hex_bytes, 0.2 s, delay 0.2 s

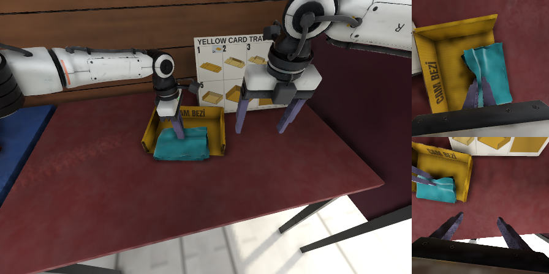R 141 313 310, 0 99 10, 100 0 0, 100. L -90 452 414, 11 99 -1, -6 -1 -100, 11. Base. Head 0 49. Camera 495, 0 75 66, 100 0 0

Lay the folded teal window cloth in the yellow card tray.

8008008008008008003777E96B784F7FD82D802FC5800800800800800
